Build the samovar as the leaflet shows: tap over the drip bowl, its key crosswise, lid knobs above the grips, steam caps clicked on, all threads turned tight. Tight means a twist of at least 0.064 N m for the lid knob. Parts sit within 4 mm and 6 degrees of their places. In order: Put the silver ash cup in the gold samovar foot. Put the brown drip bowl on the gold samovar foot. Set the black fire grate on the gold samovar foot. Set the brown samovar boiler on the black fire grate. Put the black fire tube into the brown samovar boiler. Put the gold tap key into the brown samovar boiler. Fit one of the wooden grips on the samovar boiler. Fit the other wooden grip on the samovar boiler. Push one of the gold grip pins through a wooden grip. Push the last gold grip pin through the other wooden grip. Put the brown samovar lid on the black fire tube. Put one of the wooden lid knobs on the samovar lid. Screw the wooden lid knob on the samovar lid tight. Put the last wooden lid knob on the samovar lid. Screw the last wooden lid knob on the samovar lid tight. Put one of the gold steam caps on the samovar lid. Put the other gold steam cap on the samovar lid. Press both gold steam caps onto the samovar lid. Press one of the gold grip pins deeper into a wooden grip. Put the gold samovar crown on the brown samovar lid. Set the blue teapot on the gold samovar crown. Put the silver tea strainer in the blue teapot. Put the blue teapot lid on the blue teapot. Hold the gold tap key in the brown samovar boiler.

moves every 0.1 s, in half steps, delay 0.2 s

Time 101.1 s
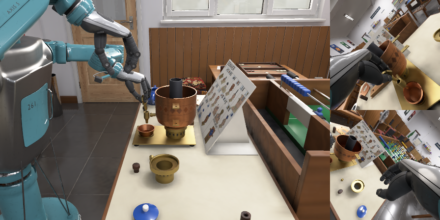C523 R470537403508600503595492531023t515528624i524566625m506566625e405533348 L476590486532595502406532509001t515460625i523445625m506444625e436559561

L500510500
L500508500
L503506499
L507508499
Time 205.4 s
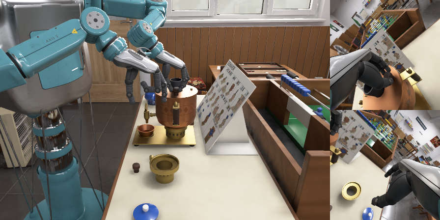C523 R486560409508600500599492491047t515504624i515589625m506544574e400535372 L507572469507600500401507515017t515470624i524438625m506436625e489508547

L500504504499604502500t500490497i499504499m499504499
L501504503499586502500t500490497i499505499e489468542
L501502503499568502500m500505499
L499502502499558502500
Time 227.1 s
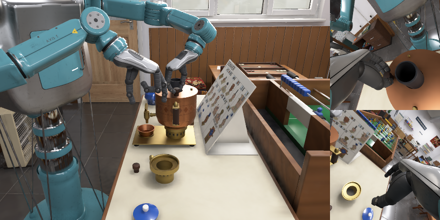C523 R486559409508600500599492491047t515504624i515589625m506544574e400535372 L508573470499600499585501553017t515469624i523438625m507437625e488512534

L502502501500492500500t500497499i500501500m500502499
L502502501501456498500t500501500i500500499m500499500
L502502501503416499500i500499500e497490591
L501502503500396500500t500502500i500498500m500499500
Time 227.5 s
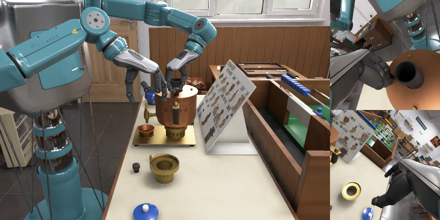C523 R486560409508600500599492491047t515504624i515589625m506544574e400535372 L508573469500600500577500564018t515470624i524438625m507436625e489512538

L499500502500394500500t500502500i500497500m500498500e489470589
L500498500497410501500t500504500i500496500m500497500e492452562
L499498497497428501500i500497500e497432528
L500500500498436499500
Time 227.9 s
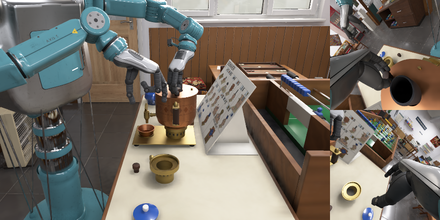C523 R486559409508600500599492491047t515504624i515589625m506544574e400535372 L508573470500600501523499597023t515472624i524435625m507433626e487505555

L499500502500440500500t501503500e497430496
L498500504499444502500
L498500504500448500500
L499500502498450499500
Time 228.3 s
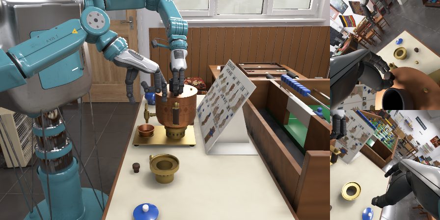C523 R486560409508600500599492491047t515504624i515589625m506544574e400535372 L508573470500600501478499598027t515474624i524433625m507431626e487492555

L498500499498448499500
L501500498500432500500t500499500
L503498499500414500500t500499500e508526472
L501498498500400500500i500499500
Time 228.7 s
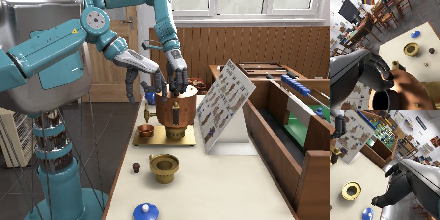C523 R486559409508600500599492491047t515504624i515589625m506544574e400535372 L508573470499600500443499582029t515476624i524433625m507431626e487494555

L499498497501392498500
L501500498501390498500e510516413
L501500498501390498500t500501500
L500500500503390499500e499518404
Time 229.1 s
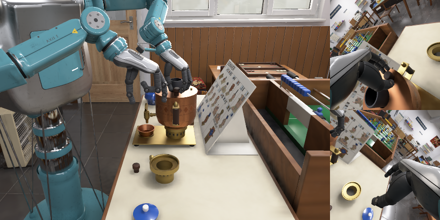C523 R486560409508600500599492491047t515504624i515589625m506544574e400535372 L508573470499600499401499513028t515475624i524432625m507431626e489498542

L497500501502388501500
L496500498502416501500
L496502498502460501500
hold
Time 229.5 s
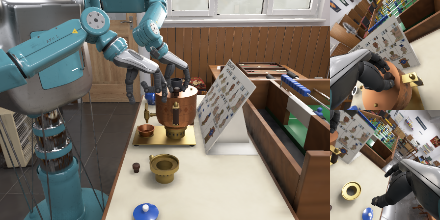C523 R486559409508600500599492491047t515504624i515589625m506544574e400535372 L508573470499600499418499443029t515475624i524432625m507431626e488503525

hold
Li500499500m500502499
L500500500t500496500i500504500m500506499
L500498500500502500500i500504500
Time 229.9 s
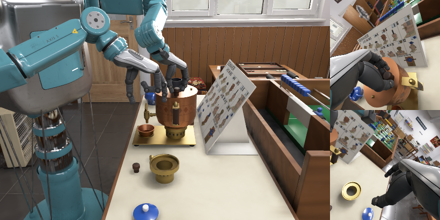C523 R486559409508600500599492491047t515504624i515589625m506544574e400535372 L508573470500600499420499440029t515476624i524432625m507431626e488504524

L499498502500504500500t500496500m500504500
Lt500497500i500503500
L498500499500502500500t500501500i500499500m499500500
L498500499500510500500t500497499i500501500m500501499
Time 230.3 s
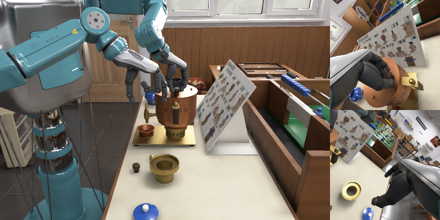C523 R486559409508600500599492491047t515504624i515589625m506544574e400535372 L508573470500600499419499441021t516472624i524435625m507437625e488503525

L500500500500544500500m500502499e505484530
L502502501500580500500i500501500
L502500501500602500500e505474580
L500500500500608500500t500496500i500501500m500502500
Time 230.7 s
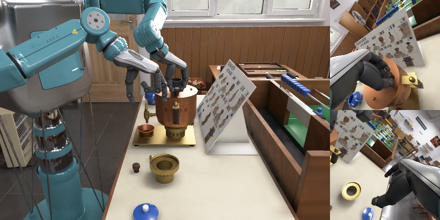C523 R486559409508600500599492491047t515504624i515589625m506544574e400535372 L508573470500600500409500460019t516471624i524436625m507437625e489501531

L500500500499610502500t499495499e495480590
L499502502499610502500t499494499i500502499m500503499
L499502502499610502500e487482575
L499502502499606502500t500494498i499503499m500504498
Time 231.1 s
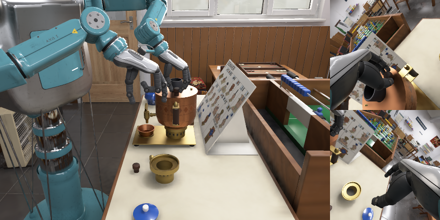C523 R486559409508600500599492491047t515504624i515589625m506544574e400535372 L508572470499600501407499536018t516470624i524437625m507437625e488497549

L500502500497584501500e492464519
L500502500497560501500t500493499m500505499
L500500500499548502500
L502500501500544500500
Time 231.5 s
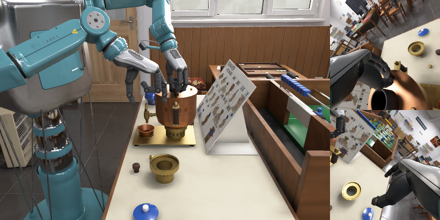C523 R486560409508600500599492491047t515504624i515589625m506544574e400535372 L507573470500600500450500587017t516470624i523437625m507437624e487490554

L502502501500544500500e502520505
L502502501500550500500e503560520
L502502501500558500500e502582522
L500502500500562500500e502582505
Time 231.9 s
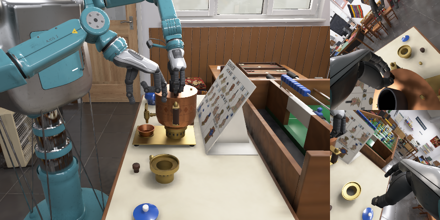C523 R486559409508600500599492491047t515504624i515589625m506544574e400534372 L508572470500600500480500598017t516470624i523437625m507438625e487493555

L500502500499568502500t498494498e502578488
L501502503499586502500
L501502503500604500500
L500502500500612500500
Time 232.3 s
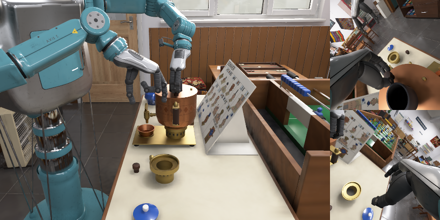C523 R486560409508600500599492491047t515504624i515589625m506544574e400535372 L508572470499600500527500596017t516470624i523437625m507438625e488508552

L498502499500596500500
L498500499500554500500
Lt499492498i500502500
Lt499494498i500501500
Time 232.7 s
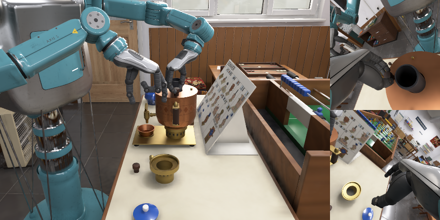C523 R486559409508600500599492491047t515504624i515589625m506544574e400535372 L508572470499600499583501556018t516470624i523437625m507438625e489513535

Lt499495499m499503499
Lt499496499
Lt500498500i500501500m500501500
L502502501500494500500t501500500i500499500m501500500
L502502501500458500500t500501500m501499500e501492546
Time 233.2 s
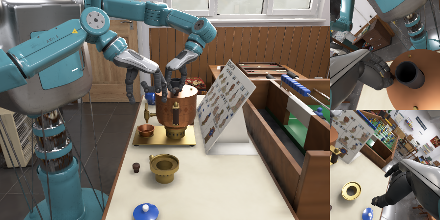C523 R486559409508600500599492491047t515504624i515589625m506544574e400535372 L507572470499600500585501553018t515470624i523437625m506438625e489512534

L502502501501418498500t500502500i500498500m500498500
L501500503500398500500t500502500i500497500m500497500
L499500502500394500500t500503500i500496500m500497500e491472590
L499498497500408500500m500497499e492450562
